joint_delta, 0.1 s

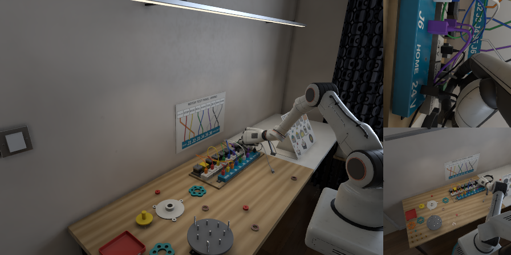R joints 46 55 85 -44 -41 -20, 710 -524 62, 47 -68 -56, 84 53 6, 1, tips 24 50 155, 27 81 158, 9 64 89, -14 62 79, -31 59 72. Torso joints 536. Base. Camera 127 871 717, 57 -75 -35, -79 -61 1

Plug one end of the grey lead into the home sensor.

R500503503510497488499t502514493i502485492m500500500r499500499l500500500 B500500500
